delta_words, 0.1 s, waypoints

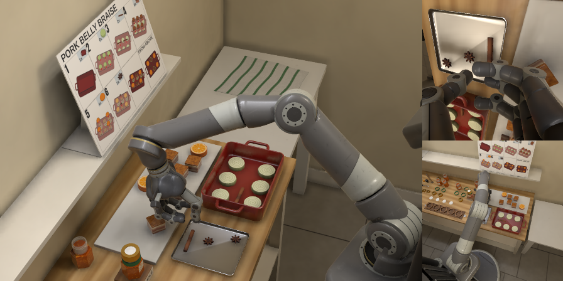R -103 1294 1189, 28 96 -8, -92 29 26, 20, tips 0 -47 176, 30 -18 147, 0 -4 167, -30 -18 147. Base. Camera 1376, -1 65 76, 100 1 0

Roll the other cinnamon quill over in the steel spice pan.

R left 2 down 2 near 2 tipaway 0 close 1t500500500i500499500m500499500r500499500 B500500500
